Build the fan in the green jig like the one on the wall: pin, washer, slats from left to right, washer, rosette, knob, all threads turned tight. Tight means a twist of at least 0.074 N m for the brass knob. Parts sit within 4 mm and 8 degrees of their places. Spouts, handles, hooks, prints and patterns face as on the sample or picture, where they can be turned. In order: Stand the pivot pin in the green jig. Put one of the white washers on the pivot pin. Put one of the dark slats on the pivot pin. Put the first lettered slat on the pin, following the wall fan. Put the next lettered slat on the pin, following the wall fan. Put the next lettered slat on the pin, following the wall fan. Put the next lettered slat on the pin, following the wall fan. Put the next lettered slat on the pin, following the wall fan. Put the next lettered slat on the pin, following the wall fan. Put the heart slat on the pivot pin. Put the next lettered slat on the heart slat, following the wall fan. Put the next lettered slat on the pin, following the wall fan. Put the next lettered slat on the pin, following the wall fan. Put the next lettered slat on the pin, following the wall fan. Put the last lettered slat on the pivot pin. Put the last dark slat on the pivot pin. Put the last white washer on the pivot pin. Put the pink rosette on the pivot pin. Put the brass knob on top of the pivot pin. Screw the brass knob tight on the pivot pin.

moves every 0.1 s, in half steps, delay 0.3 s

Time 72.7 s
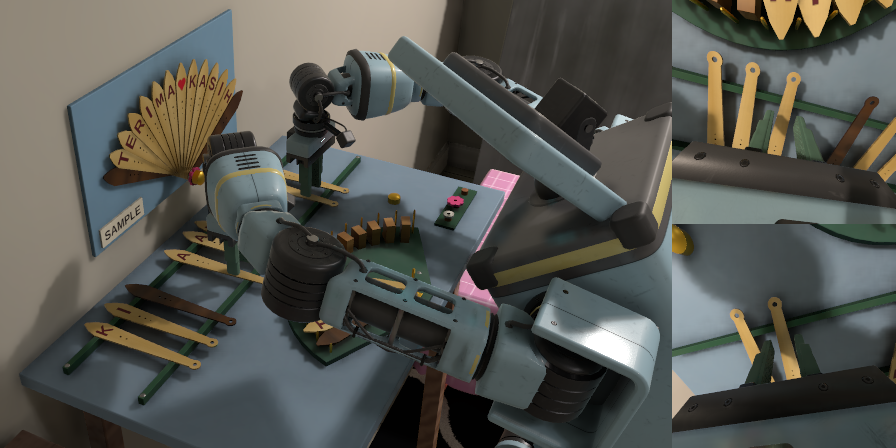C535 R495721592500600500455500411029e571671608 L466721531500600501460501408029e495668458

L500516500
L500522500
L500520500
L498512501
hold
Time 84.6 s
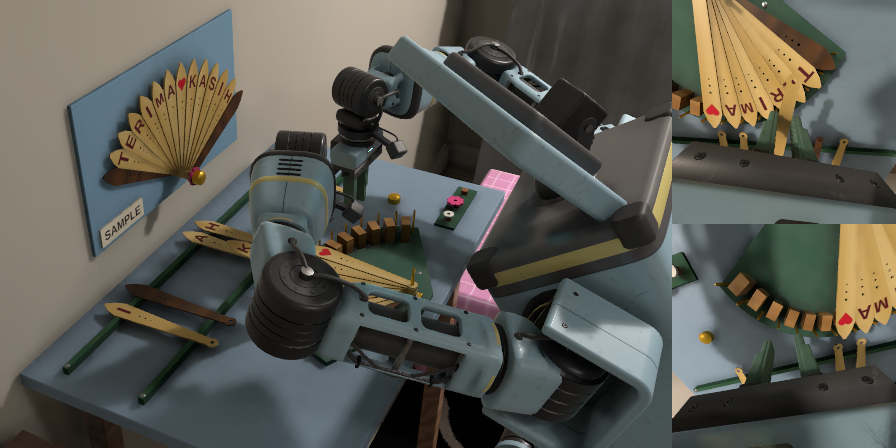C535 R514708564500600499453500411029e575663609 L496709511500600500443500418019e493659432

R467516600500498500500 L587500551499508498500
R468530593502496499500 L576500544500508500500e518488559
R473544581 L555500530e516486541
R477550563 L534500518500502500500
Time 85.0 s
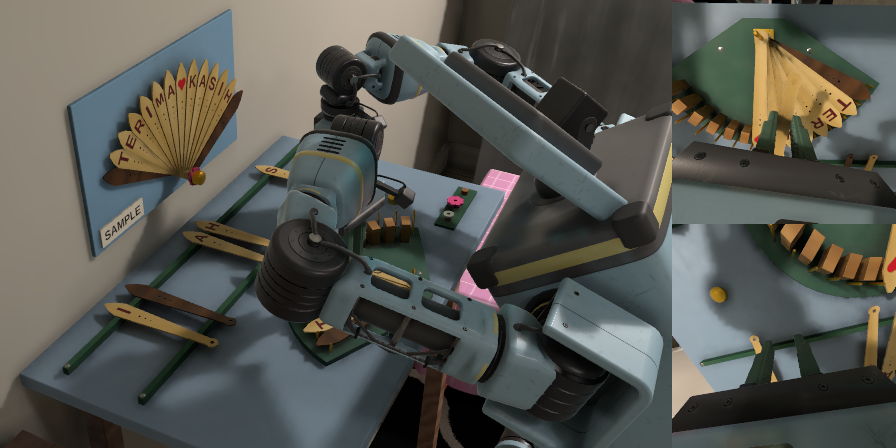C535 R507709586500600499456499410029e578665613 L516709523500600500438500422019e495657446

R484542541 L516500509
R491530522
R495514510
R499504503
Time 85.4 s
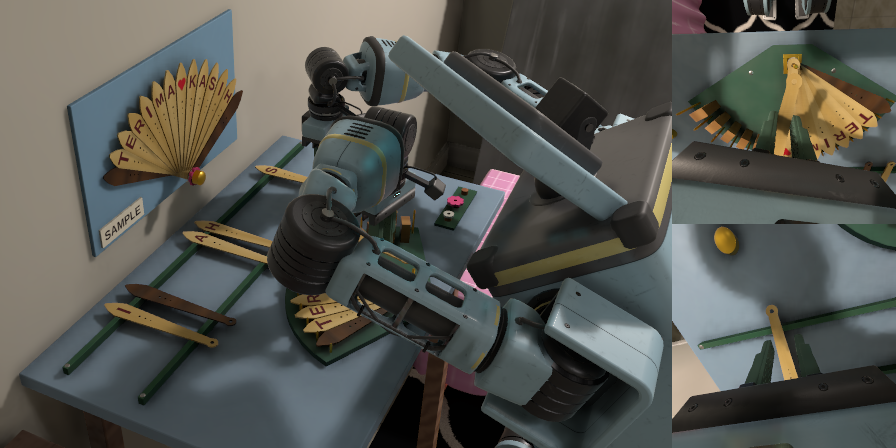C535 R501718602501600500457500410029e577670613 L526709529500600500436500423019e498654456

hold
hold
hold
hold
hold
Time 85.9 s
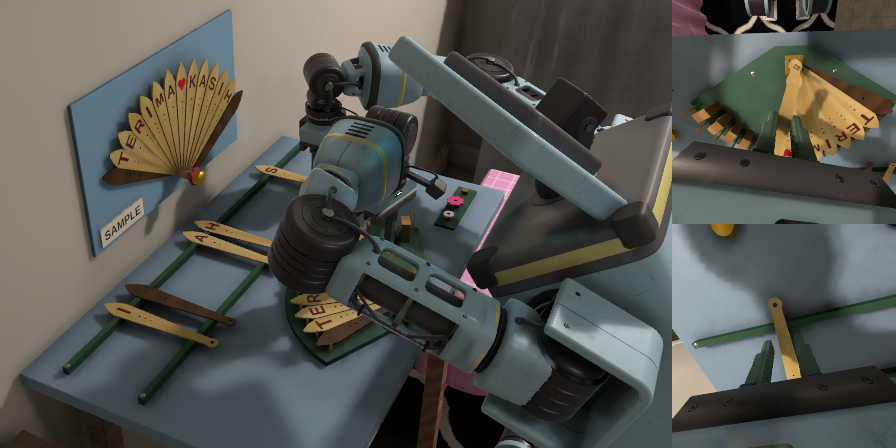C535 R500721604500600500457500410029e577672613 L526709529500600500436500423019e498654457

L504502494500502500500
L509504490
L513508487
L511512490
L506516494
L501520497
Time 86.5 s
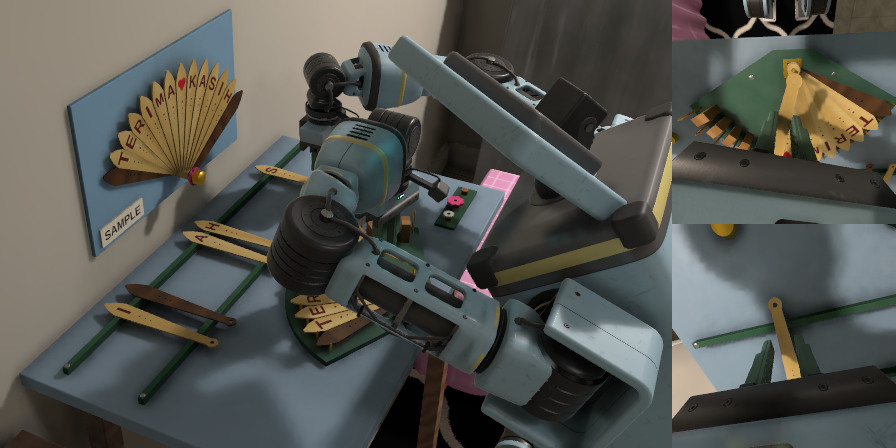C535 R500721604500600500457500410029e577672613 L528710528500600500435500424019e498655456

L500528500
L500534500
L500530500500500500504
L500520500
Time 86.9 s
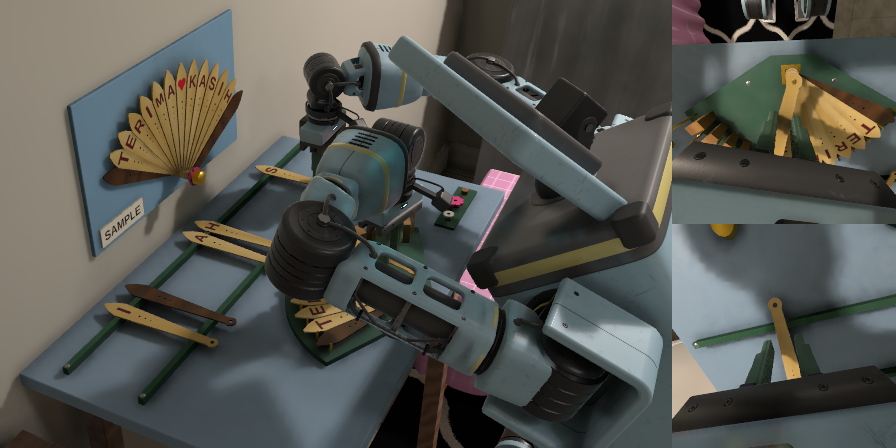C535 R500721604500600500457500410029e577672613 L529713527500600500435500424019e497656455

hold
hold
hold
hold
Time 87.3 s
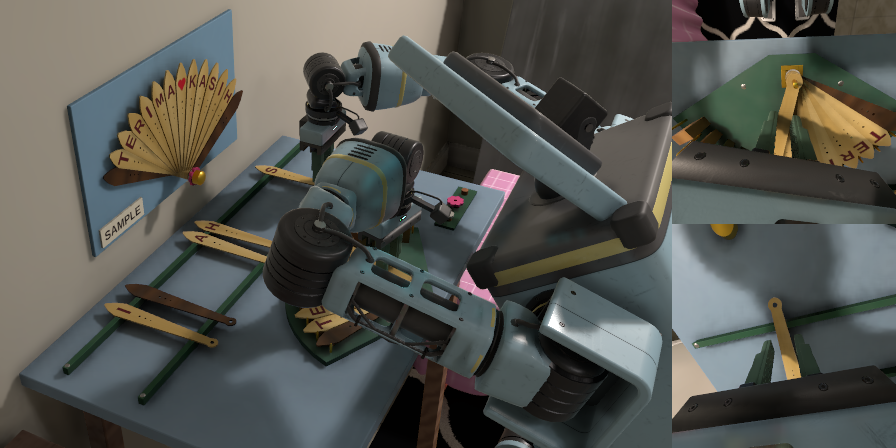C535 R500721604500600500457500410029e577672613 L529719527500600500435500424019e496659456

hold
L500502500500500500511
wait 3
L500492500
L498482501
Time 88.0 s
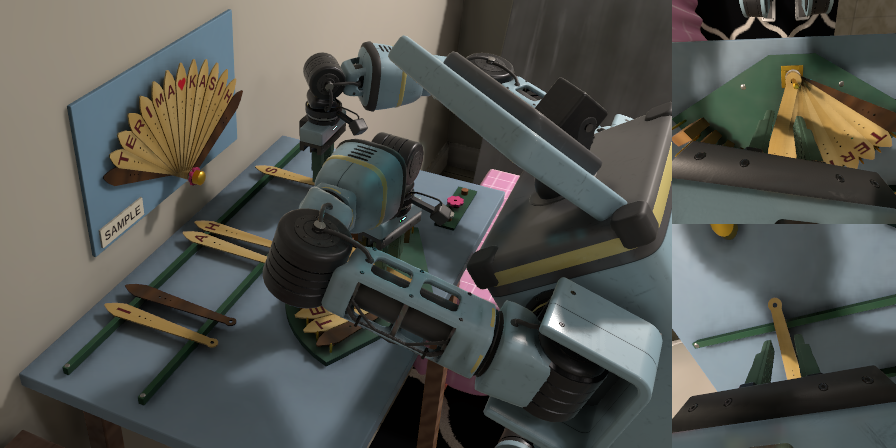C535 R500721604500600500457500410029e577672613 L529719527500600500435500424030e496660456

L485468505
L465454510500496500500e506476492
L441454518502492499500e503482490
L417468524500490500500e501494497
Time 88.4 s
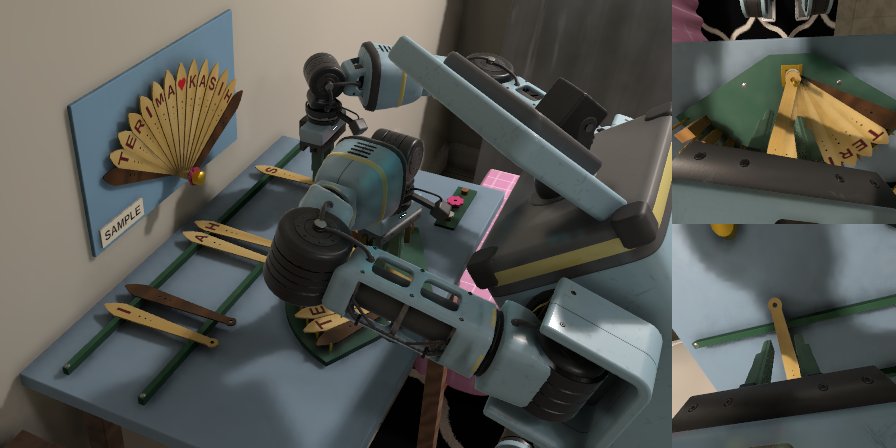C535 R500721604500600500457500410029e577672613 L528717527500600500435500424030e496659456

L402486529500488500500e501504508
L398496530500488500500
L399500532500488500500
L400502530500486500500
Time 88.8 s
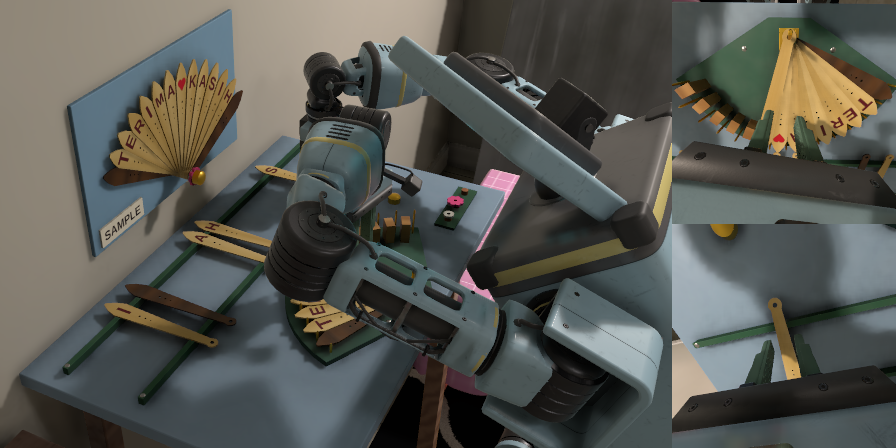C535 R501721604500600500457500410029e577672613 L514708531501600500440500420030e497656455

L402512529501486502500
L402526529501488502500e510518543
L414540527501490502500
L427550523501492502500
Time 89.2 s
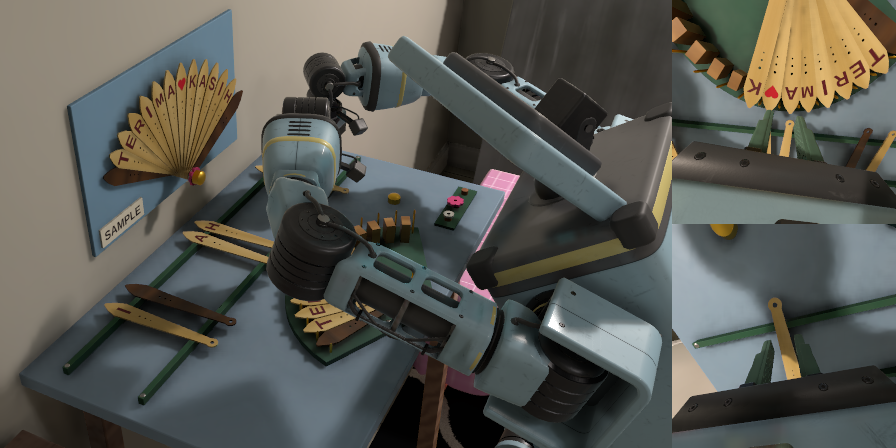C535 R500721604500600500457500410029e577672613 L493708537501600500448501415030e497659459

L447550518501494502500
L468536511501496502500
L486522507
L494510502
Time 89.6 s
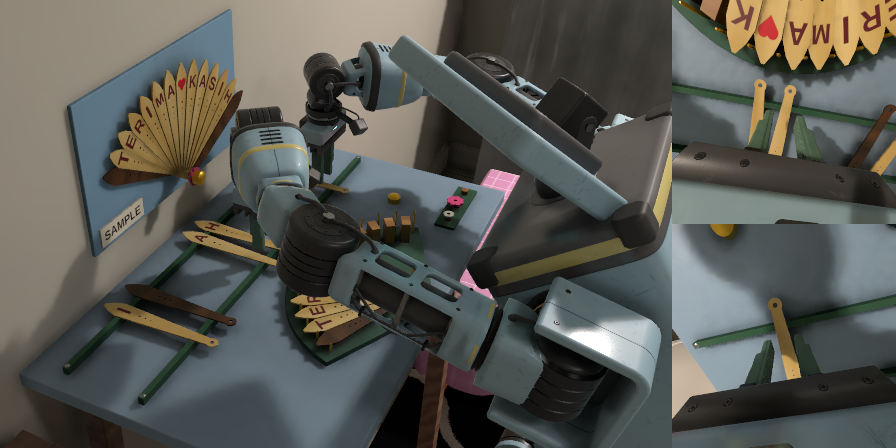C535 R501721604500600500457500410029e577672613 L475717542501600500454500411030e500665468

hold
hold
hold
hold
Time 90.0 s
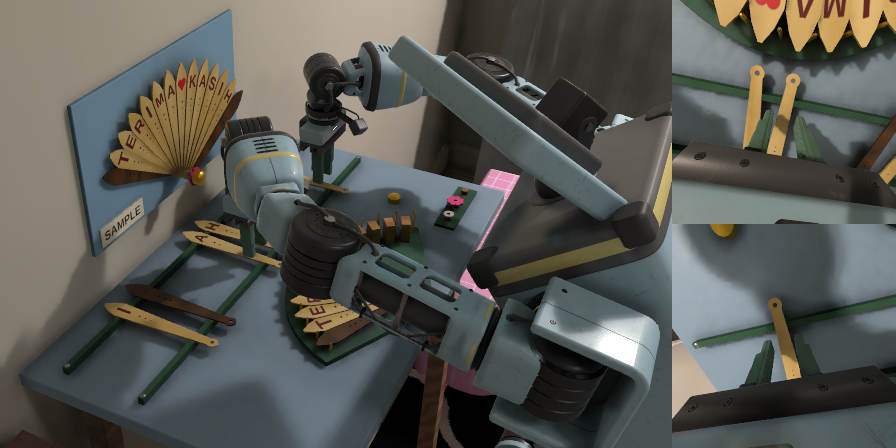C535 R500721604500600500457500410029e577672613 L472721543500600500455500411030e500669471

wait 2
L500504500
L503510501
L503518501
L500522500
L500520500
L500514500
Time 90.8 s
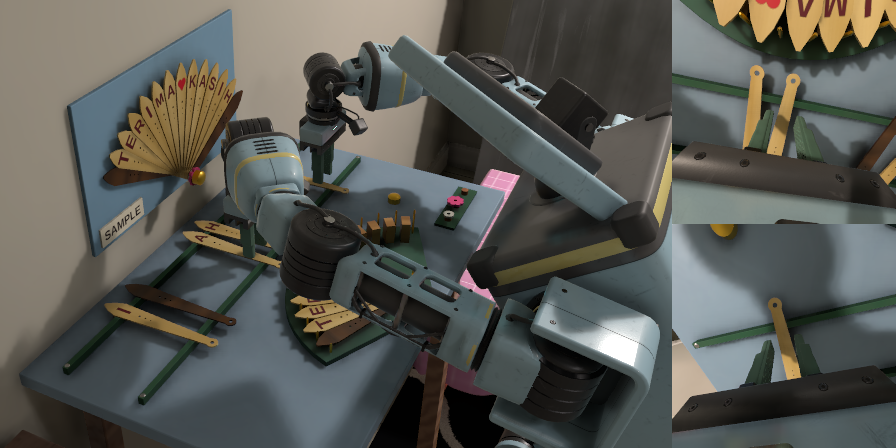C535 R500721604500600500457500410029e577672613 L472722543500600500455500411030e500669471

hold
hold
L500500500500498500485
hold
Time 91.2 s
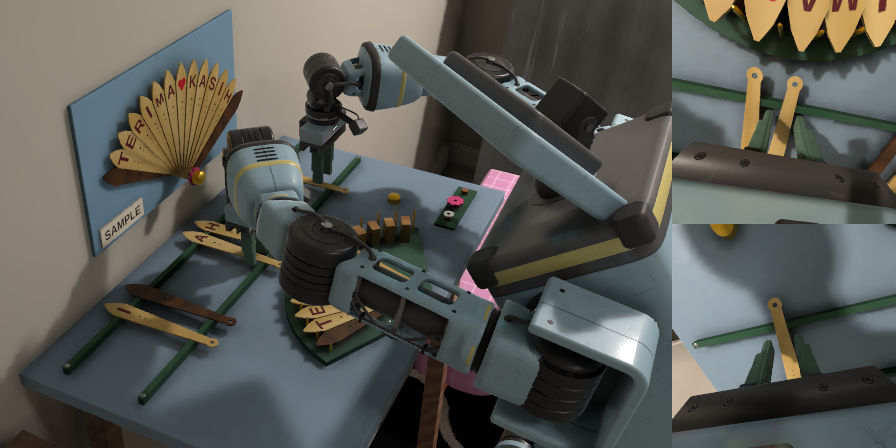C535 R500721604500600500457500410029e577672613 L473726544500600500455500411030e500671471

L500500500500500500500
L500500500500500500493
hold
hold
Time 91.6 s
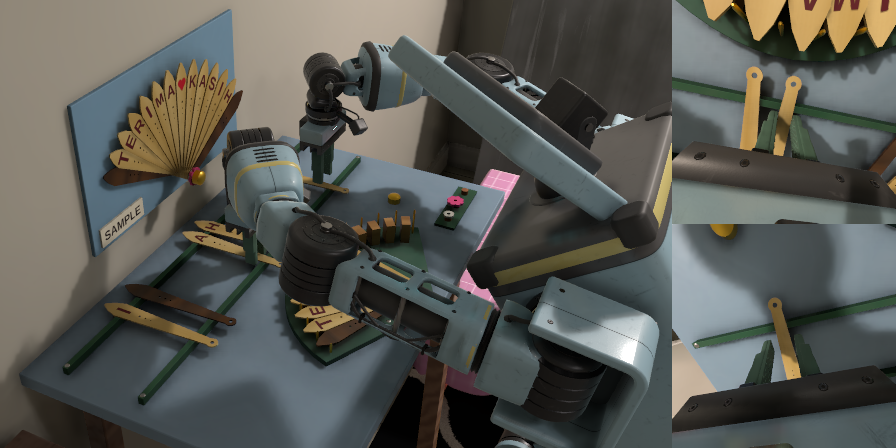C535 R500721604500600500457500410029e577672613 L473726544500600500455500410019e500671471

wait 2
L500488500
L502474499500502500500
L511450496500504500500
L525436494500506500500e500458487
L551434487500510500500
L575446483500514500500
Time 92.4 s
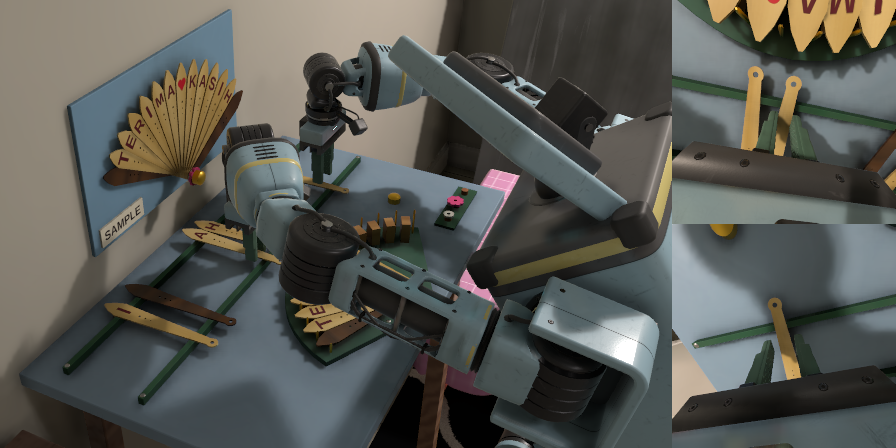C535 R500721604500600500457500410029e577672613 L473723543500600500455500411018e500670471

L592468479499520498500
L600486477499522498500e491480467
L602496476499522498500e493482468
L602500476500520500500e497484478
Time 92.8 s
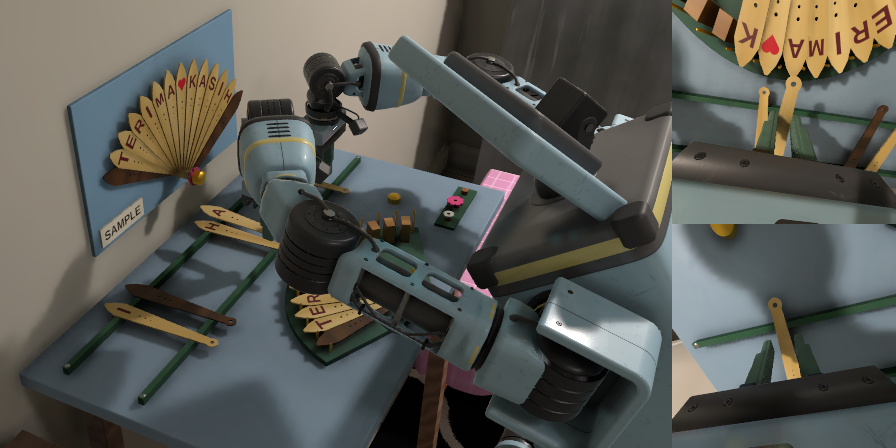C535 R501721604500600500457500410029e577672613 L483710541500600501449500414018e499662465

L604502477500520500500
L600500477499522498500
L592500479499520498500
L582502480499518498500e506488504
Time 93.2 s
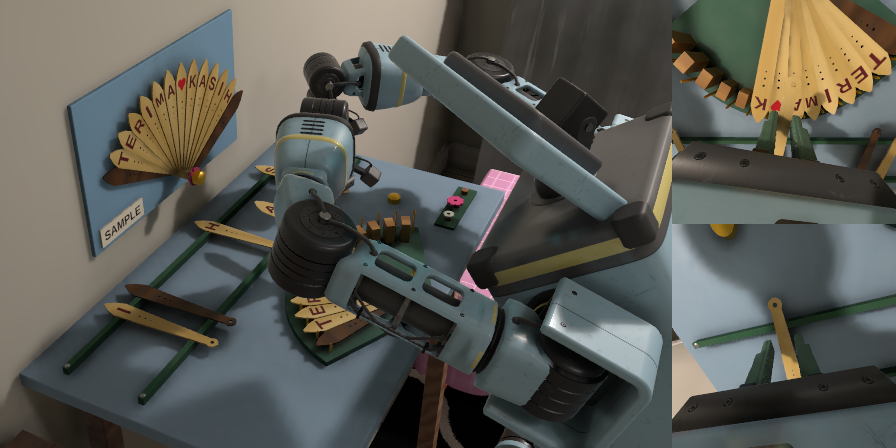C535 R500721604500600500457500410029e577672613 L504709536500600500436500423018e498658458

L559500486499512498500e505488502
L535500492500508500500
L516500497
hold
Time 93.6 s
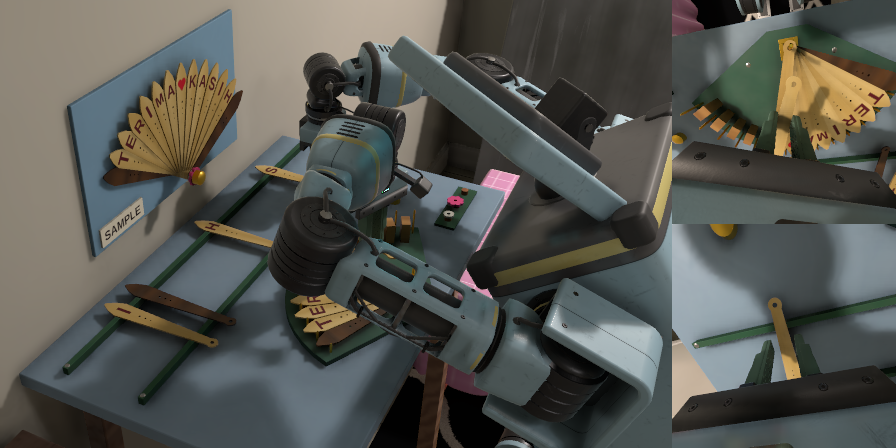C535 R500721604500600500457500410029e577672613 L524709532500600500425500434018e498656458

hold
hold
hold
hold
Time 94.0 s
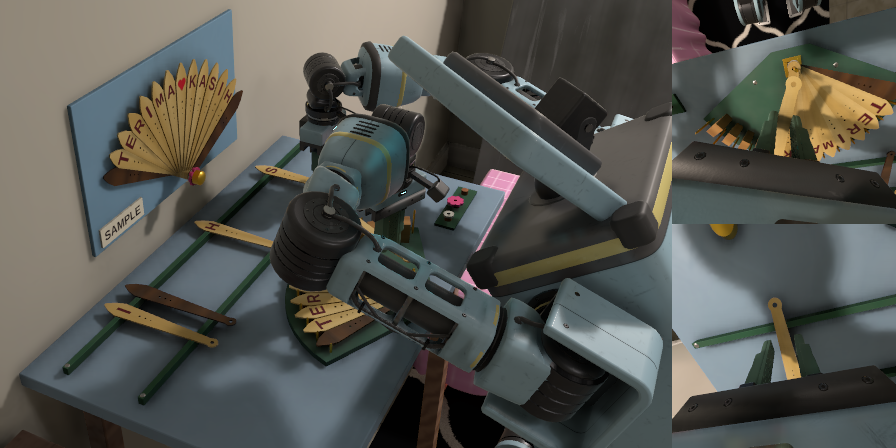C535 R500721604500600500457500410029e577672613 L529709530500600500423500436018e499655458

hold
R500504500500498500500 L506504494
R500510500 L512508485500502500500
R500518500 L512512485
R500522500 L508516491
R500520500 L503526497
R500512500500500500485 L502536499
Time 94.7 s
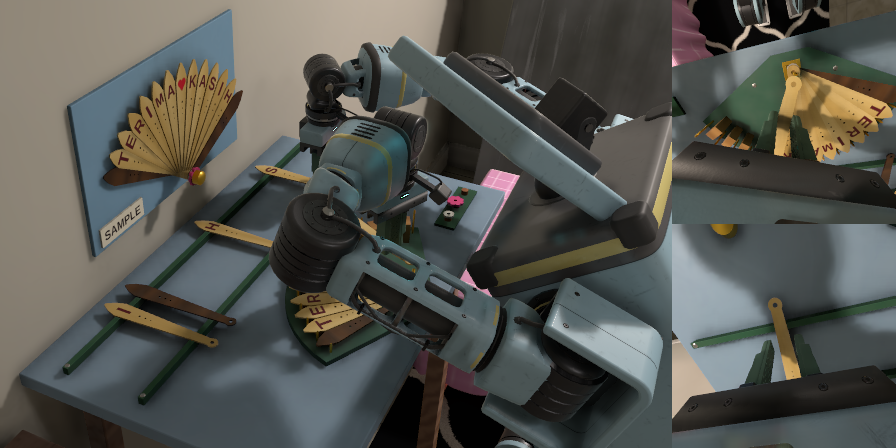C535 R500722604500600500458500409029e577672613 L530710529500600500423500437018e498655458

R500506500 L502534499
L500524500
R500500500500500500492 L500512500
hold
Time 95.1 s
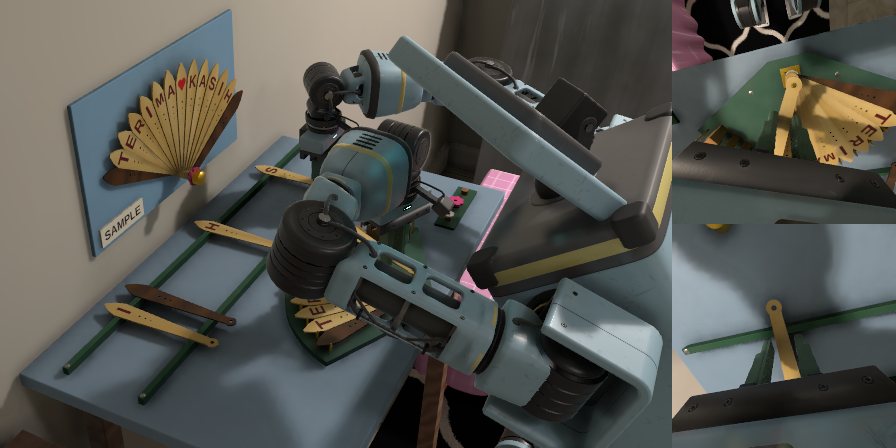C535 R500726604500600500458500409029e577674613 L531715528500600500422500437018e497658457

L500502500
R498500501500500500504
hold
R500500500
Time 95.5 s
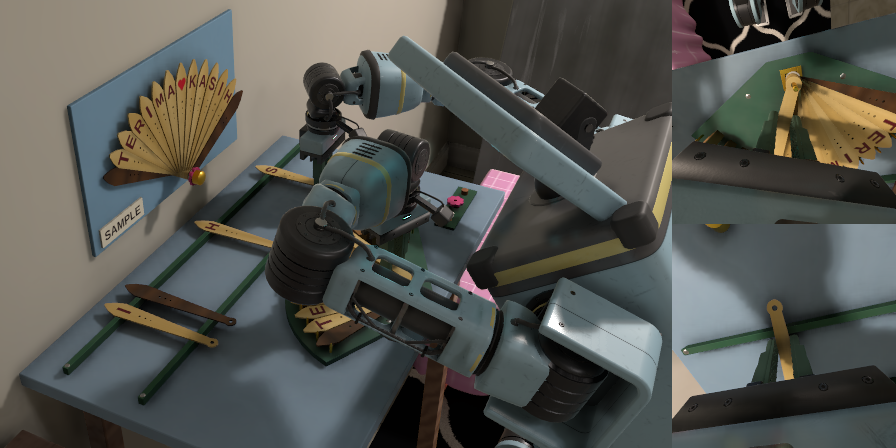C535 R501726604500600500458500409018e577674613 L531718528500600501422500437018e497660458

hold
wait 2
R500490500 L500500500500500500511
R501474497
R505452490500502500500
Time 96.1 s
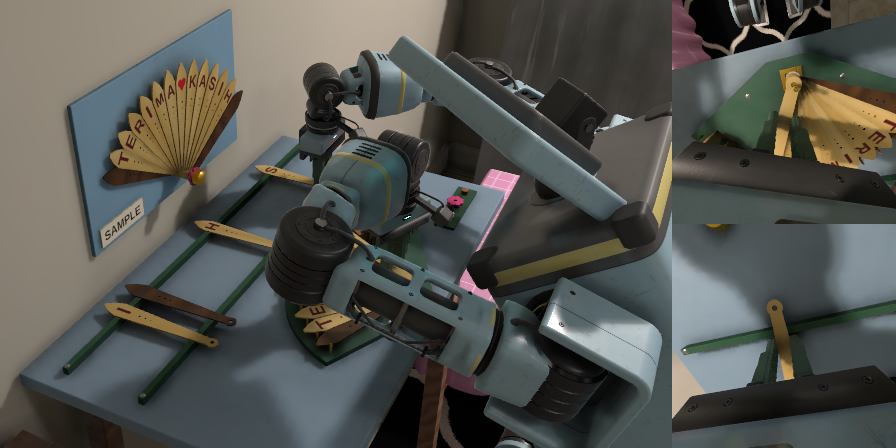C535 R500726604500600500458500409018e577674613 L531719528500600500422500437018e497660458

R509438478500506500500 L500498500
R518436454500510500500 L497486499
R527446432500516500500e511466501 L492472496500498500500e501494496
R535466416500520500500e511472502 L468460488500494500500e497482473
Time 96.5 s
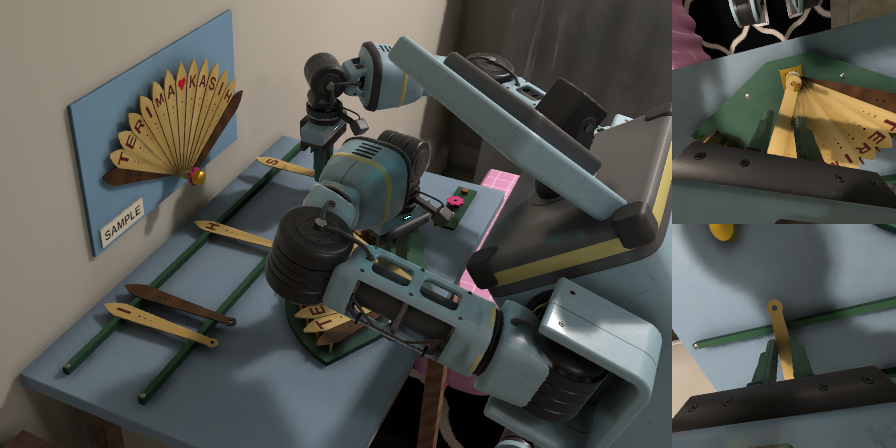C535 R501719602500600500457500410018e577672613 L531719528500600500422500437029e497660458

R538484407498522501500 L443454475500492500500e494474451
R539496404497524499500 L418466464500488500500
R537500405499524498500 L404482461499486498500
R537502405500522500500 L397494459500484500500
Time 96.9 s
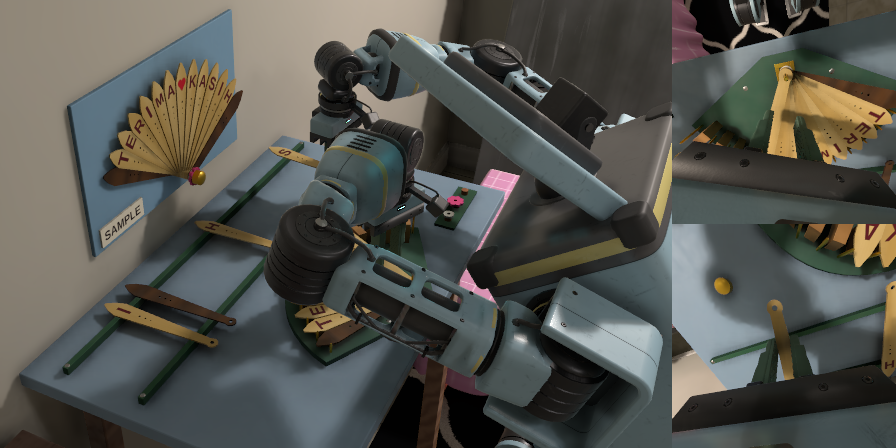C535 R507709587500600501446500416018e579665613 L527712526500600500424500435029e497658455

R537500405500522500500 L397500457500484500500
R540500406497524499500e483484482 L399502456498484501500
R538500407497524499500 L397500457498484501500e495508455
R538500407500524500500 L397500457501484502500e498504456
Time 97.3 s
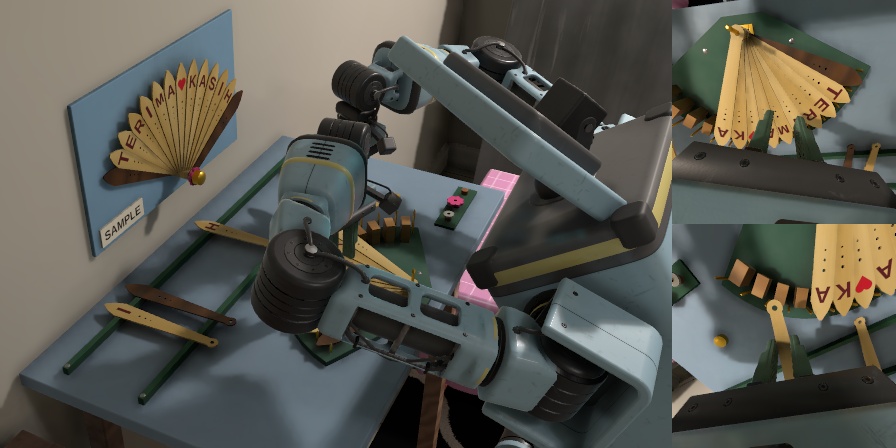C535 R516709567500600501433500426018e579664612 L506708517501600501432501427029e494658442

R538500407500522500500 L397500457501484502500e498506465
R536500414498520501500 L397502457500484500500e498510475
R530500426498518501500 L397502457500484500500
R520500447500514500500 L399512458501484502500
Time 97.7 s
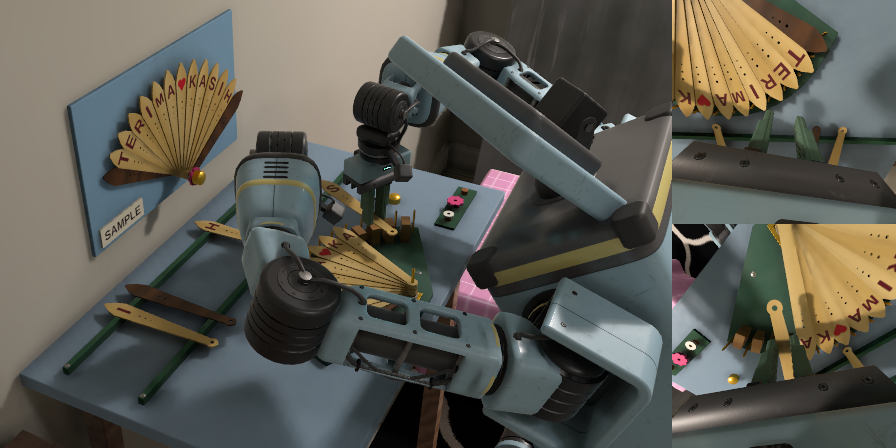C535 R525709547500600501421500439018e574659607 L484708508501600501441501420029e493660432

R512500466500508500500 L404526461499484503500
R506500485 L414544466498486501500
L432554473500490500500
L454548482500494500500
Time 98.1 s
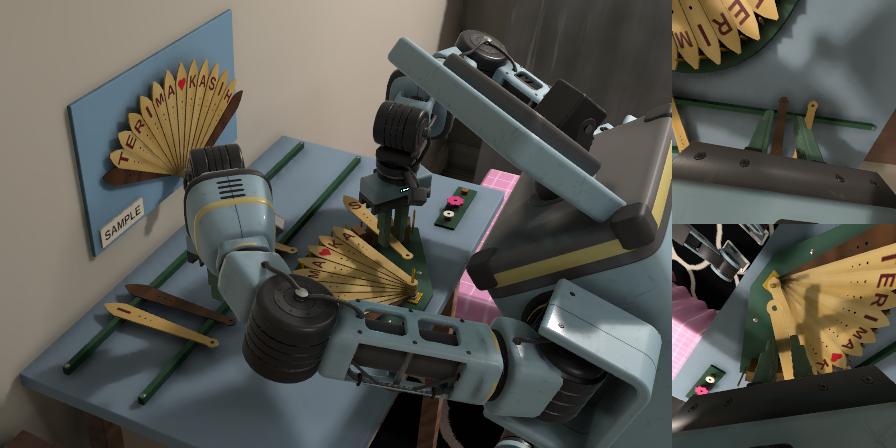C535 R531709533500600501414500449018e568656601 L462710499501600501451501413029e492663427

L475530489501496502500e498506501
L490514497e500498500
hold
hold
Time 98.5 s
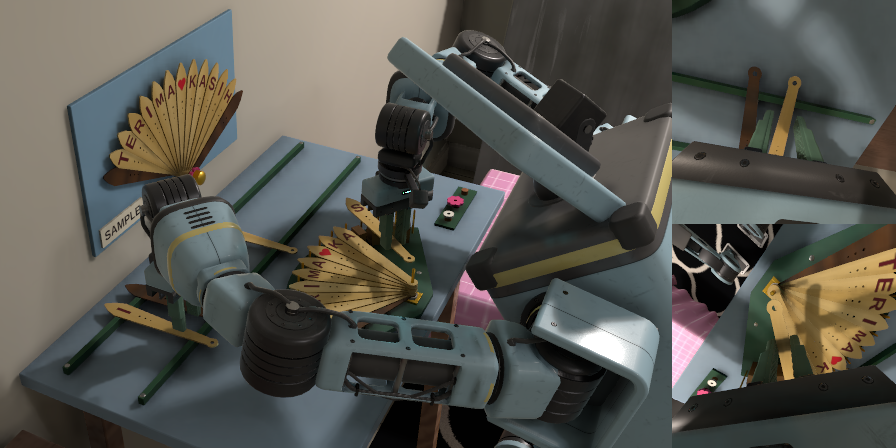C535 R531709532500600500414500449018e568656600 L449720493501600500457501410029e491669428

hold
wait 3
R505502490 L500504500
R509506482 L500510500
R509512482 L500518500
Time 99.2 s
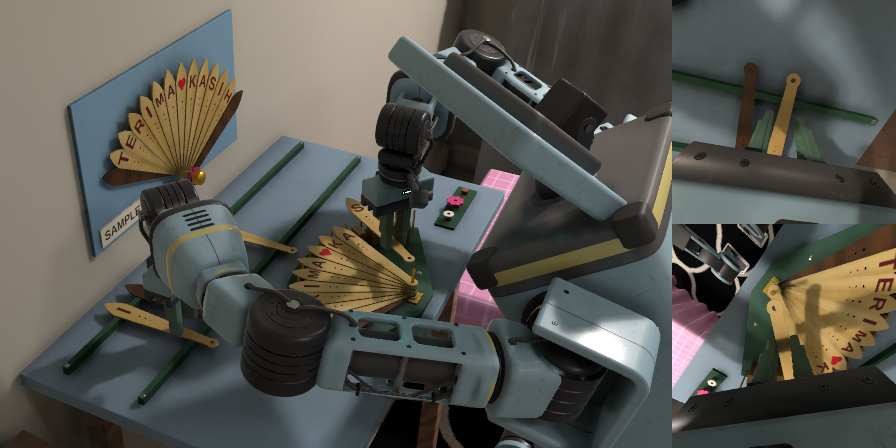C535 R531709532500600500414500449018e568656600 L448721493500600500457501410029e491669428

R505516490 L500522500
R502524495 L500520500
R501532497 L500512500500500500485
R500530500
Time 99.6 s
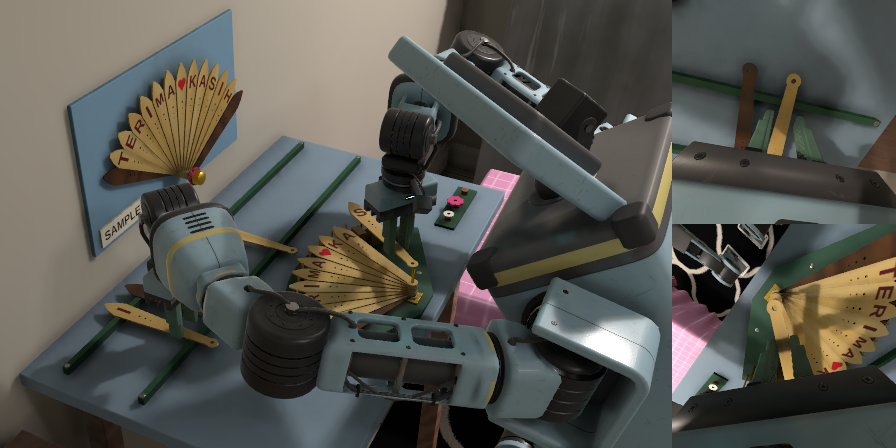C535 R532710529500600500414500449018e566656598 L448723493500600501457501410029e491670427

R501524502 L500502500
R500512500 L500500500500500500492
R500504500
hold
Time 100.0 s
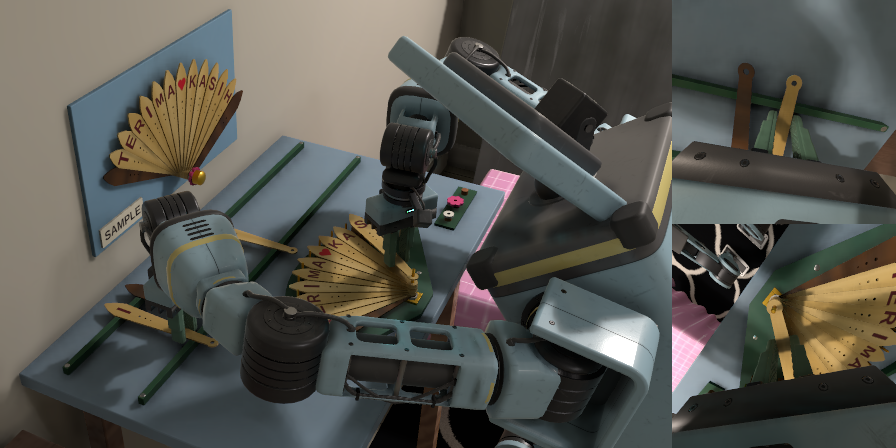C535 R533716528500600500414500449018e565659598 L448726493500600500457501410019e490671427

L500500500500500500504
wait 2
R500500500500498500511 L502488499
L504474501
L513450506500504500500
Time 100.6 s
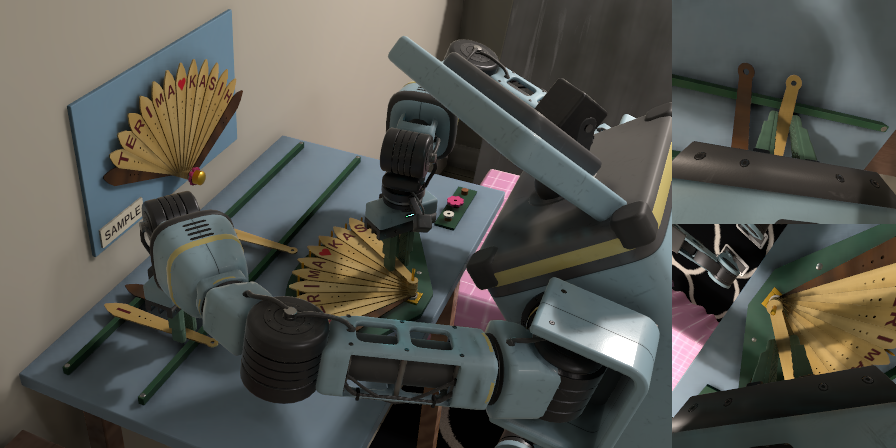C535 R533718528500600500414500449018e565660599 L448726493500600500457501410019e490671427

R500498500 L525432512500508500500
R501488502 L548434524500512500500
R501474508 L573448534500518500500e506468504
R501462534500498500500 L588470542498524501500e505474509
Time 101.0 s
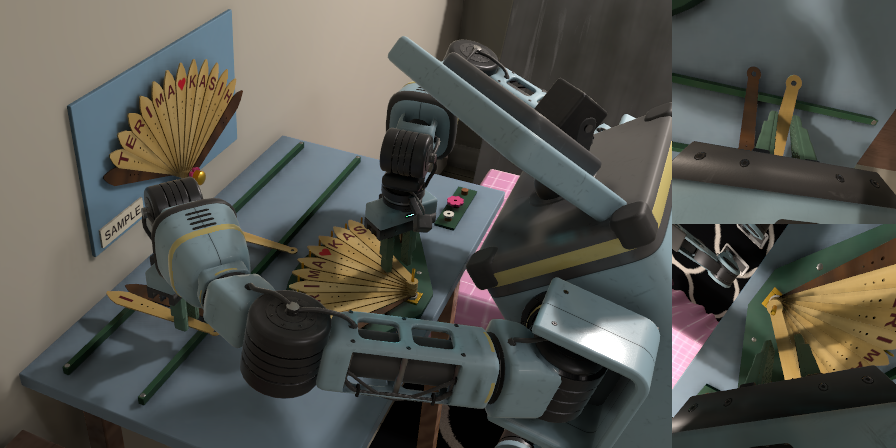C535 R533718528500600500414500449029e565660599 L450718494500600501455501411019e491669427

R502456561500494500500 L596488546499526498500e504484511
R504470585499490498500e556498553 L596500547499526498500e503492516
R503484601499488498500e567506560 L596500546500526500500
R503494609500488500500 L596498546500524500500
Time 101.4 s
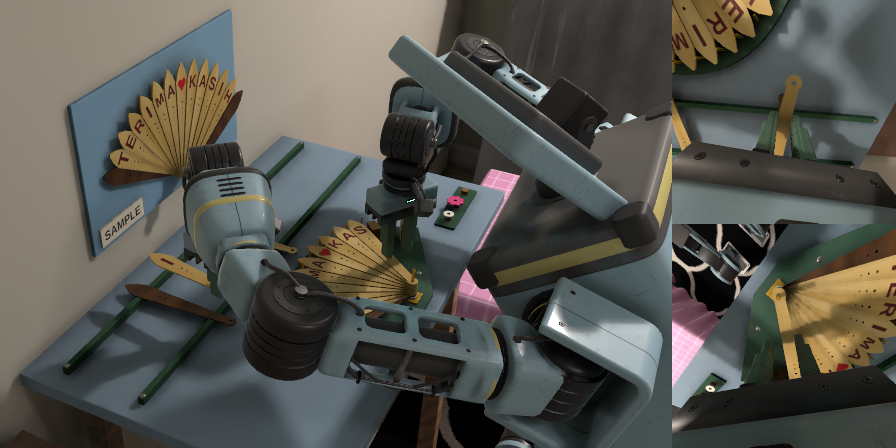C535 R533711533500600500415500448029e568658601 L466709501500600500443500418019e492662428

R504498611500488500500 L598500545501524497500
R505500608502486499500 L596500546501526497500
R505502606502486499500 L596500546500526500500e508486548
R503500609502488499500 L596500546500524500500
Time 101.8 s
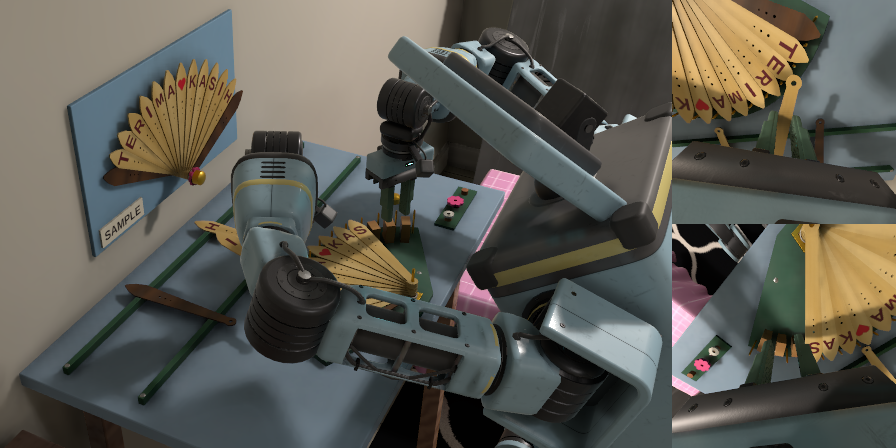C535 R533708555500600499420500440029e581660613 L487709511500600500429500430019e492661433

R501500609500488500500e558514527 L596500546500524500500
R489500605500484500500e542508517 L596500546499526498500
R470500593500480500500 L596500546500526500500
R441502545502478499500 L588502542502524499500
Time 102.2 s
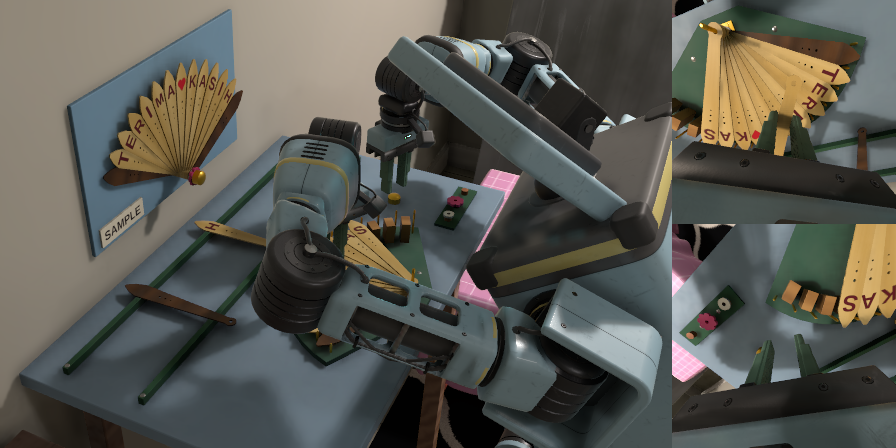C535 R534708578500600500426500433029e595665622 L508709521500600500417500445019e494658443

R415502493503478501500 L576500536502520499500
R406500454503482501500 L553500524499514498500
R408498436500484500500 L535500516499510498500
R410498429500486500500 L517500507
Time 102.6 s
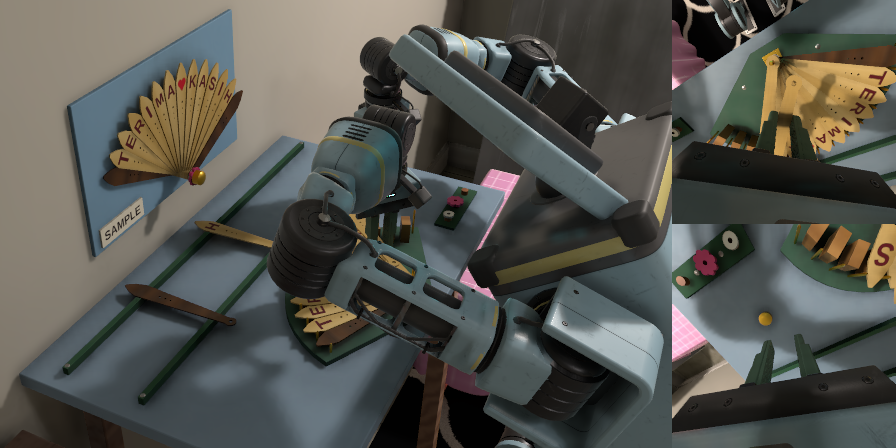C535 R525708593500600499436500423029e597667623 L527709531500600500408500461019e497657457

R412500428501486502500e416486434
R415500430501486502500e421492430
R415498432501486502500e420496420
R419500437501486502500e430498418
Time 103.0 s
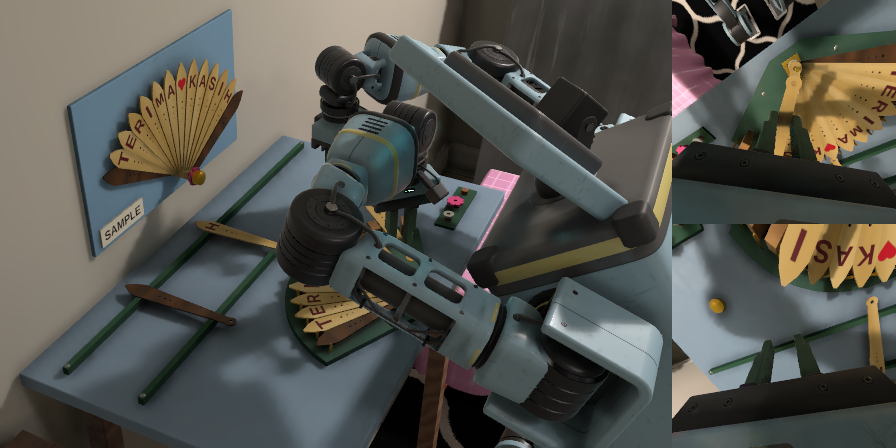C535 R505708580501600500446500416029e577666612 L534709534501600500406501467019e500657463

R428502444501488502500 Le501494497
R448500459501492502500
R470500474
R486500490500498500500
